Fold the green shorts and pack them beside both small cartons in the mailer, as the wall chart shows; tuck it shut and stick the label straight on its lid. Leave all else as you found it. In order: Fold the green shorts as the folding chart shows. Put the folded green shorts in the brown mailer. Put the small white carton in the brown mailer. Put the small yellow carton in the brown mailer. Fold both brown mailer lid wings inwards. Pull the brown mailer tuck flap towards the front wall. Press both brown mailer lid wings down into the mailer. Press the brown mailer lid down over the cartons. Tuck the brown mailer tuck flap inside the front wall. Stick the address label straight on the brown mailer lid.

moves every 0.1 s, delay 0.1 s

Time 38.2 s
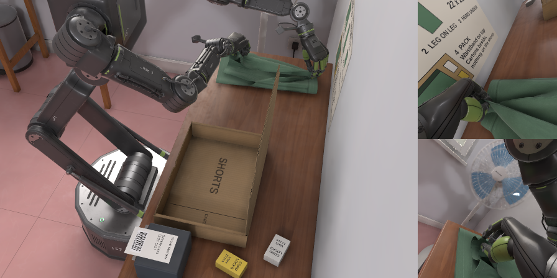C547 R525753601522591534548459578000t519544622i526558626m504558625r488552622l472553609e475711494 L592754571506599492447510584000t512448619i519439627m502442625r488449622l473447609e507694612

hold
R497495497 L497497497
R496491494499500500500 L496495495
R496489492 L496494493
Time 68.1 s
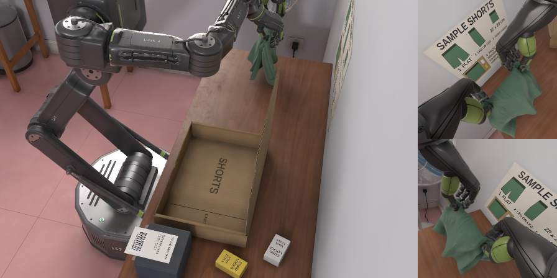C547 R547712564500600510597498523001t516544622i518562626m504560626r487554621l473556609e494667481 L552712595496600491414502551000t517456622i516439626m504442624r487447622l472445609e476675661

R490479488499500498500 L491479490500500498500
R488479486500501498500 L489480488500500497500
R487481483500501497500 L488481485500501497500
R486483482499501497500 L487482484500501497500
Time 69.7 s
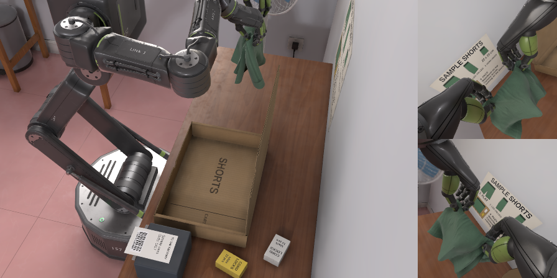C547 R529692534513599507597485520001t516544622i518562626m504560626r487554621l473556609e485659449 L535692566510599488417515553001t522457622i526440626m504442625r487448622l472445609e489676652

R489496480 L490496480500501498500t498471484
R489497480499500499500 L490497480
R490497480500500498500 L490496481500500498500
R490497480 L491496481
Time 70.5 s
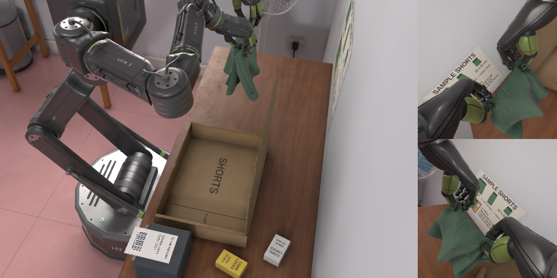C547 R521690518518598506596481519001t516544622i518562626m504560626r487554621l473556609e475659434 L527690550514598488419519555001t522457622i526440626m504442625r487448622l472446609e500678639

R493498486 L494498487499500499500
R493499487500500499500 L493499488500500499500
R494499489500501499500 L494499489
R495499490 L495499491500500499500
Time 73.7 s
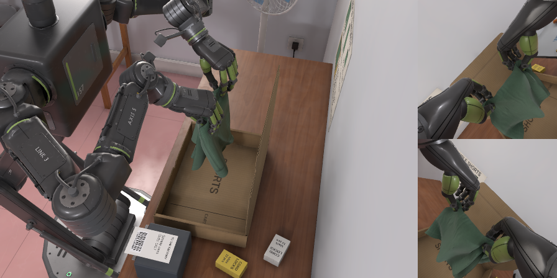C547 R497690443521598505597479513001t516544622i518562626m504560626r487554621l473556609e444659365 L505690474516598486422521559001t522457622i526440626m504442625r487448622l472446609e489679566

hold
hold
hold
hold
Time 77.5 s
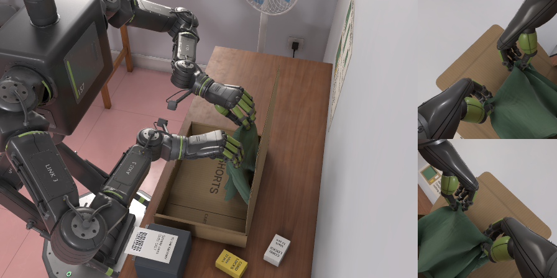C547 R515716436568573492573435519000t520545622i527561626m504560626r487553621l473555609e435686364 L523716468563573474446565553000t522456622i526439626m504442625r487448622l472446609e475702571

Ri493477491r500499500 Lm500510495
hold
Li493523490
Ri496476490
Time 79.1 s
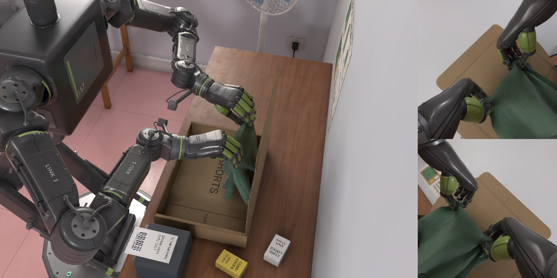C547 R515716436568573492573435519000t519547621i528560626m504555625r487551621l473553609e435686364 L523716468563573474446566553000t520455622i516439626m504444624r487449622l472446609e475702571

Ri491478491r500499500
Rt501526485
hold
hold
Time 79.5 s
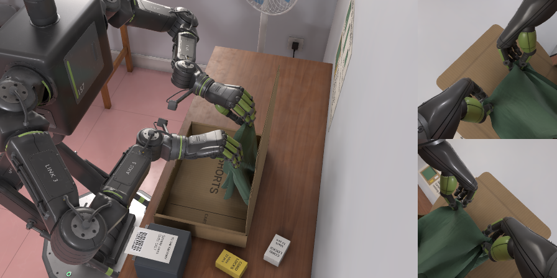C547 R515716436568573492573435519000t519547621i530558626m504556625r487551621l473553609e435686364 L523716468563573474446566553000t520455622i516439626m504444624r487449622l472446609e475702571

hold
R500499500 L500499500
R501499499 L501499500 B498500500
R503499499 L503499499 B496500500
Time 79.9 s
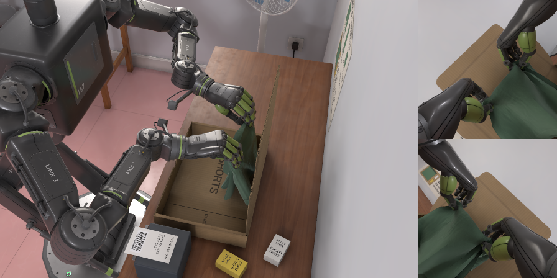C547 R515716436568573492573435519000t519547621i531558626m504556625r487550621l473553609e435686364 L523716468563573474446565553000t520455622i516439626m504444624r487449622l472446609e475702571

R504498498 L504498499 B494500500
R505498498e503495500 L506498499 B493500500
R507498498 L508498498 B491500500
R509499498 L510498498 B489500500
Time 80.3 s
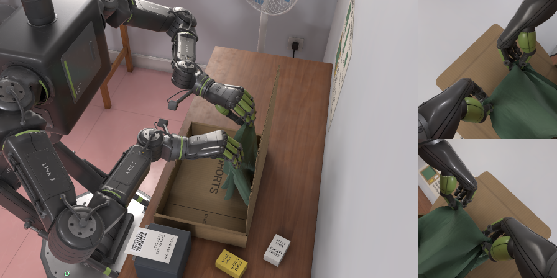C547 R515716436568573492573435519000t519547621i531558626m504556625r487550621l473553609e434685364 L523716468563573474446565553000t520455622i516439626m504444624r487449622l472446609e474702571

R510499497 L510498498 B488500500
R511498497 L511498497 B487500500
R512499496 L512499496 B486500500
R513499496 L513499497 B485500500
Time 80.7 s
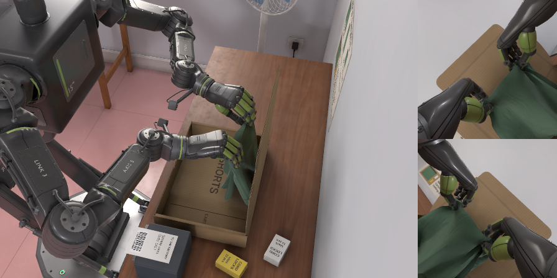C547 R515716436567573492573435519000t519547621i531558626m504556625r487550621l473553609e430685366 L523716468563573474446565553000t520455622i516439626m504444624r487449622l472446609e470701571

R513498496 L514499497 B485500500
R514498496e506494502 L514498496 B485500500
R514499496 L514498496 B484500500
R514499496 L515499497e506496494 B484500500
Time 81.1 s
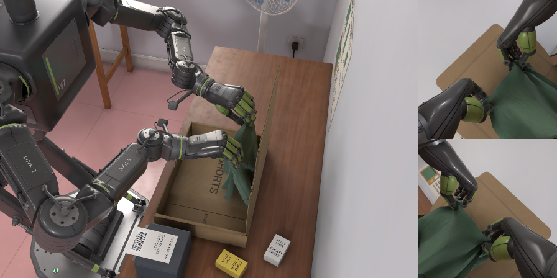C547 R515716436568573492573435519000t519547621i531558626m504556625r487550621l473553609e425683370 L523716468563573474446565553000t520455622i516439626m504444624r487449622l472446609e464701570

R513498496 L514499497e506496494 B485500500
R513498496 L513498497e505498493 B485500500
R513499496m501491496 L513498497e505498493 B485500500
R511499496 L512498497e505497494 B487500500
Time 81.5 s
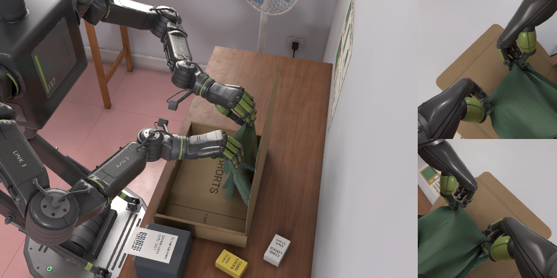C547 R515716436568573492573435519000t519547621i531558626m504556625r487550621l473553609e421682372 L524716468563573474446565553000t520455622i516439626m504444624r487449622l472446609e461700569

R510499497 L510499497e504498494 B488500500
R510499497 L510499498e503499495 B489500500
R508499497 L508499498e503499495 B490500500
R506498498 L506498498 B492500500
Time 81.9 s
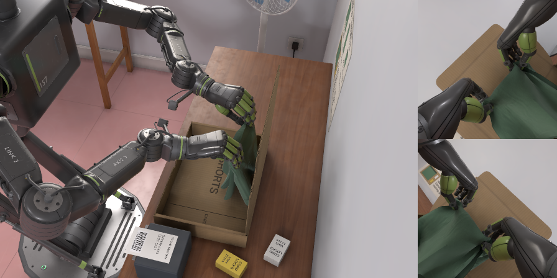C547 R515716436567573492573435519000t520547621i531558626m505556625r487550621l473553609e417682376 L523716468563573474446565553000t520455622i516439626m504444624r487449622l472446609e457698568

R505498498 L505499499 B494500500
R503498499 L504499500 B496500500
R501499499 B497500500
R500499500
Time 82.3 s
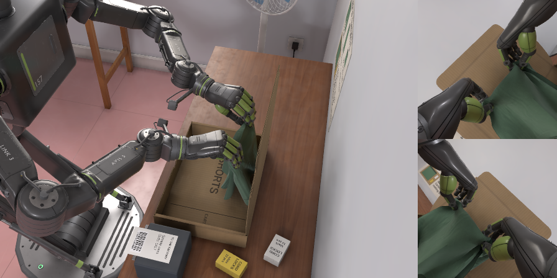C547 R515716436568573492573435519000t520547621i531558626m505556625r487550621l473553609e416682377 L523716468563573474446565553000t520455622i516439626m504444624r487449622l472446609e456698568

L499498500
hold
hold
hold
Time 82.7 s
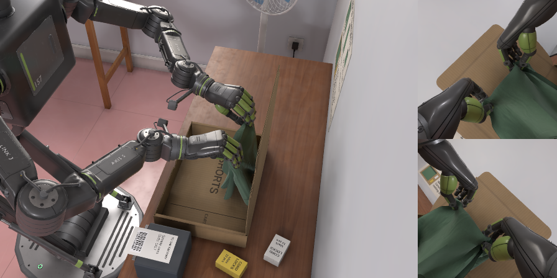C547 R515716436568573492573435519000t520547621i531558626m505556625r487550621l473553609e415682377 L523716468563573474446565553000t520455622i516439626m504444624r487449622l472446609e456698568

hold
hold
hold
hold
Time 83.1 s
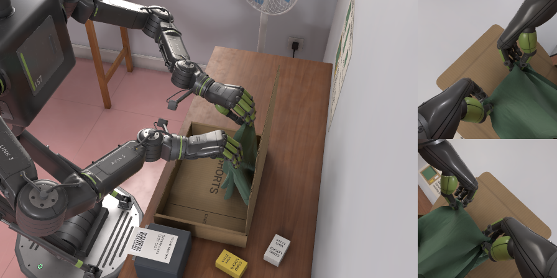C547 R515716436568573492573435519000t520547621i531558626m505556625r487550621l473553609e415682377 L523716468563573474446565553000t520455622i516439626m504444624r487449622l472446609e456698568

hold
hold
hold
hold
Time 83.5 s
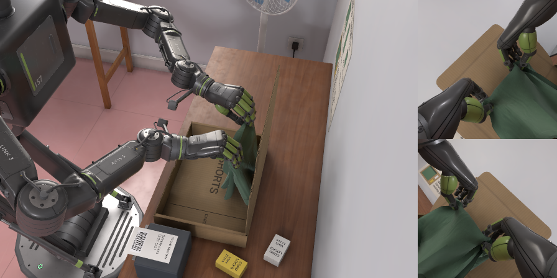C547 R515716436568573492573435519000t520547621i531558626m505556625r487550621l473553609e415682377 L523716468563573474446565553000t520455622i516439626m504444624r487449622l472446609e456698568

hold
hold
hold
hold
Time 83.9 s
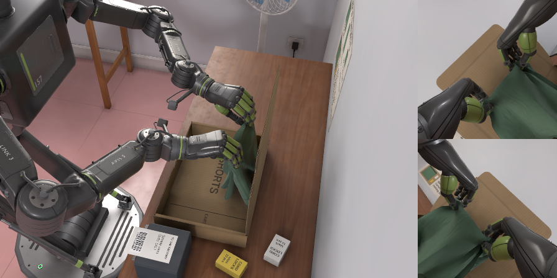C547 R515716436568573492573435519000t520547621i531558626m505556625r487550621l473553609e415682377 L523716468563573474446565553000t520455622i516439626m504444624r487449622l472446609e456698568

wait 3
R498499500 L498500500
R497501500 L497501500
R496502501500500501500 L496501501500500501500
R495502501t500527485 L496502501
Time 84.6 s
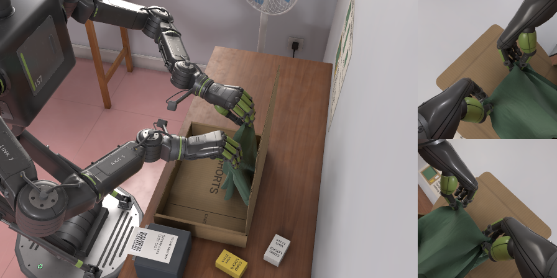C547 R514717436567573492573435519000t520547621i531558626m505556625r487550621l473553609e415682377 L523717468563573474446565553000t520455622i516439626m504444624r487449622l472446609e455699568

R495502501 L495503501500500501500
R495504500500500501500l500499500 L494504501
R494505501 L494504501501499501500
R492506501501500501500 L493505502501499502500
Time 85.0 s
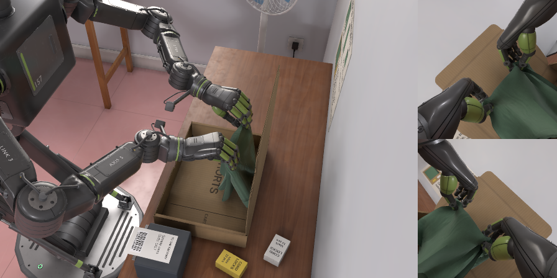C547 R512719437566575492574436519000t520548622i531559626m505556625r487550621l472552609e414683376 L520719469562575474445564553000t520455622i516439626m504444624r487449622l472446609e454700568

R492507502501500502500 L492506502
R492507502 L492508502500500502500
R490509503500500502500 L491510503500500502500
R489511503 L489511503501500502500
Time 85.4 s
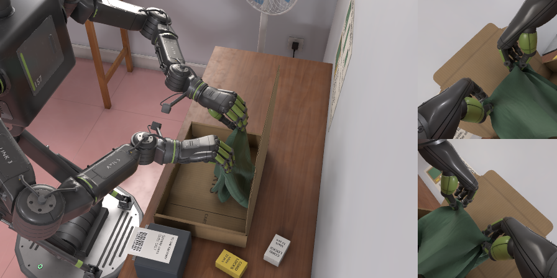C547 R509723437564576493576438519000t520548622i531559626m505556625r487550621l473552609e413685376 L517723470559577475443562553000t520455622i516439626m504444624r487449622l472446609e453701569

R488510503501500502500 L488510503
R487508503e497503499 L487509503
R485507504e496503498 L485507504
R483507504e495505498 L484506505
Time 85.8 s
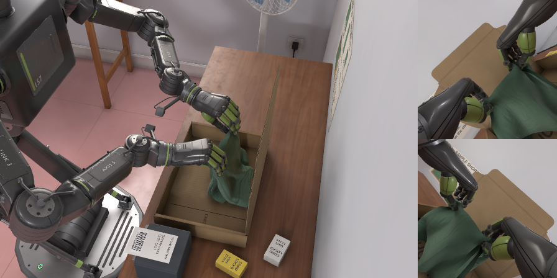C547 R504727439563578493577439518000t520548622i531559626m505556625r487550621l473552609e412687376 L512727471558577475442561554000t520455622i516439626m504444624r487449622l472446609e451703571

R482506504 L483505505
R482504505 L482505505
R481504505 L481504505e494502507
R481504505 L480504505
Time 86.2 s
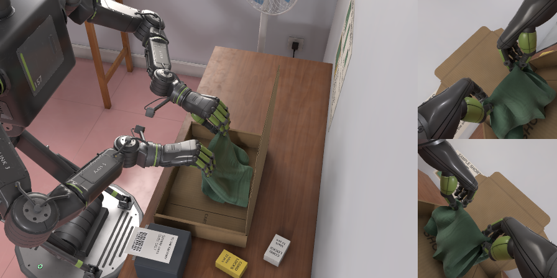C547 R495730441563577494577439518000t520548622i531559626m505556625r487550621l473552609e408690374 L504730473558577475442561554000t520455622i516439626m504444624r487449622l472446609e446706574

R480503505 L481503505
R480502505 L481504505
R480503505e495503499 L480503505
R481504505 L481503505
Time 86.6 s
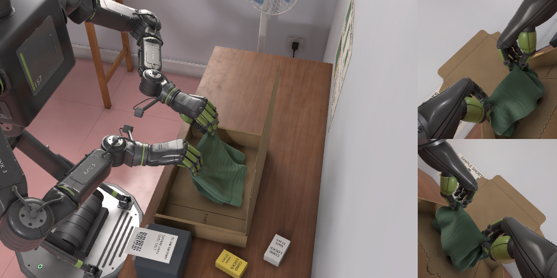C547 R487732443563578494577439518000t520548622i531559626m505556625r487550621l473552609e405692373 L495732475558577475442561554000t520455622i516439626m504444624r487449622l472446609e443708577

R483504504 L482504505
R483505504 L483505505
R484505504 L484505504
R484505504 L485506504
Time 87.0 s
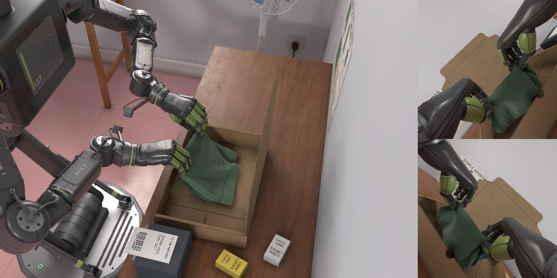C547 R480734445563577494577439518000t520548622i531559626m505556625r487550621l473552609e403694373 L489734477558577475442561554000t520455622i516439626m504444624r487449622l472446609e439709579

R486504504 L486505504
R487504504e498503501 L487504504
R488503503e499502500 L489503503
R489503503 L490503503e498500503
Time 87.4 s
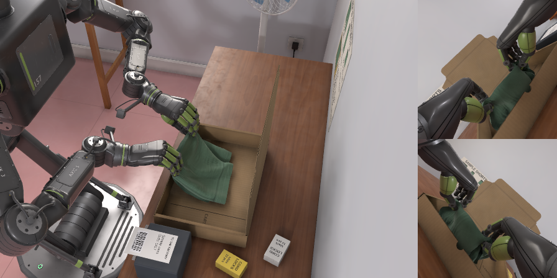C547 R475736446563577494577439518000t520548622i531559626m505556625r487550621l473552609e401697373 L483736479558577475442561554000t520455622i516439626m504444624r487449622l472446609e436711581

R490502502 L490503503
R491502502 L491502502
R492502502 L492502502
R493501502 L493501502
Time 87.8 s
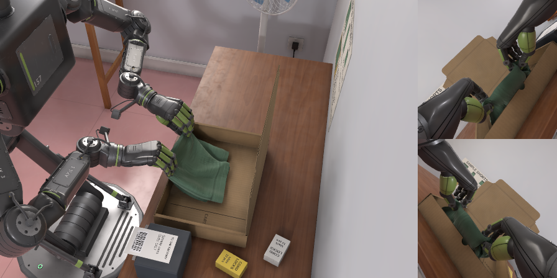C547 R471738447563577494577439518000t520548622i531559626m505556625r487550621l473552609e400698374 L479738480558577475442561554000t520455622i516439626m504444624r487449622l472446609e434712582

R493502502 L494501502
R494502501 L494501501
R495501501 L495501501
R496500501 L496500501
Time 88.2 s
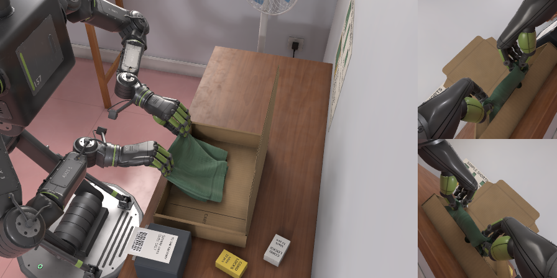C547 R468739448563577493577439518000t520548622i531559626m505556625r487550621l473552609e399700374 L477739480558577475442561554000t520455622i516439626m504444624r487449622l472446609e432713583

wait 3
L499499500
hold
R500499500 L500499500500500501500
R502499500500500501500 L502499500
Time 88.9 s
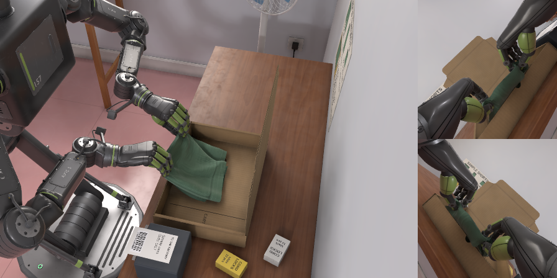C547 R468739448563578493577439518000t519548622i531559626m505556625r487550621l473552609e399700374 L476739480558578475442561554000t520455622i516439626m504444624r487449622l472446609e432713583

R503499499 L504499500
R504500499500500501500 L504500499500500501500
R504501499500500502500 L505500499501500502500
R505500499501500502500 L506500499501500502500
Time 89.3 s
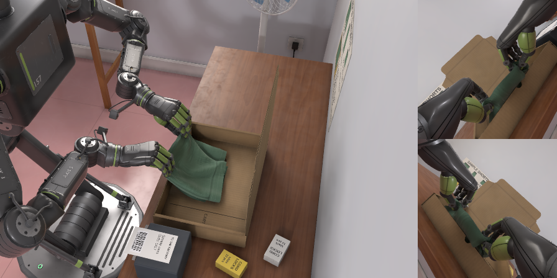C547 R470739448561579494578440518000t519548622i531558626m505556625r487550621l473552609e400699374 L478740480557579475441560554000t520455622i516439626m504444624r487449622l472446609e434712582

R506501499501500503500 L506500499501500503500
R506501499501500503500 L506500500501500503500
R507501499501500504500 L507501500501500504500
R507501499501500505500 L507501499501500504500
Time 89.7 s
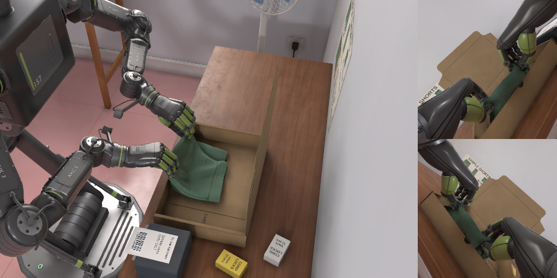C547 R472740448558581495580443517000t519548622i531558626m505556625r487550621l473552609e401699374 L481740480553581476439557555000t520455622i516439626m504444624r487449622l472446609e435711582

R507501499501500505500 L507501499501500505500
R507502499501500505500e507493500 L508502500501499506500
R508502499502500506500e508491500 L508503500502499506500
R508503499502500507500 L508503499502500507500
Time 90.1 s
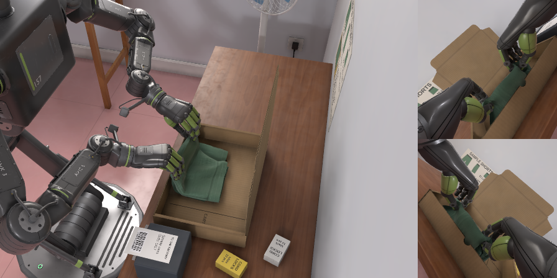C547 R476742447551586496585450516000t519548622i531558626m505556625r487550621l473552609e404695374 L485742479546586478433550556000t520455622i516439626m504444624r487449622l472446609e439709580

R508502499502500508500 L508503499502500508500
R508503499502500509500 L508503500503500509500
R507504499503500510500 L507503500503500510500
R506504499503500510500 L507504500502500510500e513489495
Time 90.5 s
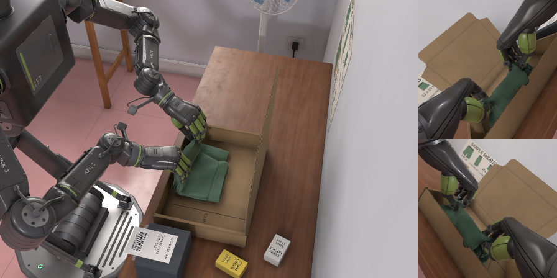C547 R480744447539592499591462514000t519548622i531558626m505556625r487550621l473552609e407692375 L488744479534592482428538558000t520455622i516440626m504444624r487449622l472446609e444705578

R506504499502500509500 L506505500502500509500
R505505500502500508500 L505504500502500508500
R504505500502500507500 L505504500502500507500
R503504500502499506500 L504504500502500507500
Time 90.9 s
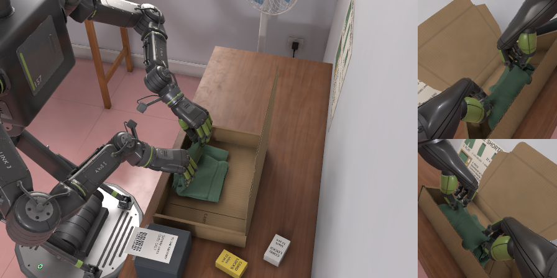C547 R482747447526597503596474513000t519547622i531558626m505556625r487550621l473552609e411689376 L490747479521596484424526559000t520454622i516440626m504444624r487449622l472446609e448702577

R503504499502500506500 L503504500502500506500
R502504499501500506500e507492502 L502503500502499505500
R502503500501500505500 L501504500501499505500
R501503500501500504500 L502503500501500504500
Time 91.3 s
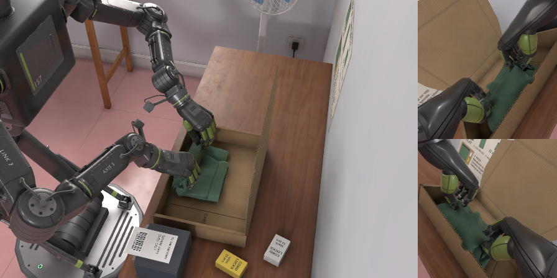C547 R483749446517598505598483513000t519547622i531558626m505556625r487550621l473552609e413686376 L491749479512598487421518559000t520454622i516440626m504444624r487449622l472446609e450700575

R501503500501500503500 L501503501501500503500
R500502500501500502500 L500502501501500503500
L500501500
hold
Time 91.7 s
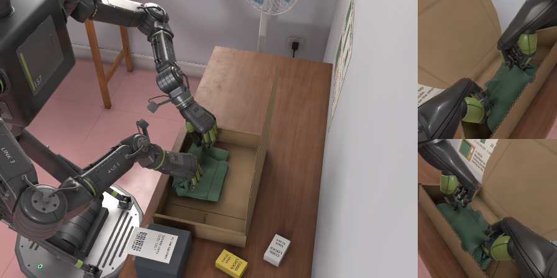C547 R484750447513599507598487512000t519548622i531558626m505556625r487550621l473552609e414686377 L492750479507599488421513559000t520454622i516439626m504444624r487449622l472446609e451700574

hold
hold
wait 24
R499497500 L499497501500500499500
R499494500499500499500 L499494501500500498500
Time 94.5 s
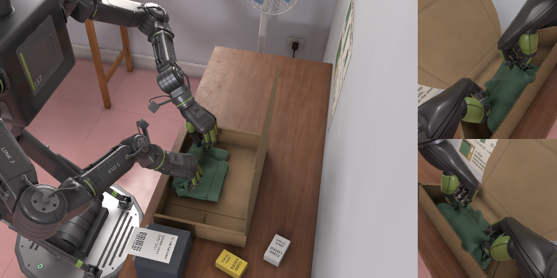C547 R484750447513599507598487512000t519548622i531558626m505556625r487550621l473552609e414686377 L492750479507599488421513559000t520454622i516439626m504444624r487449622l472446609e451700574

R499492500499500497500 L499492500499500497500
R499492500499500497500 L500491500499500497500
R500491500499500497500 L500490500499500497500
R501489500499500496500 L500489500499500496500
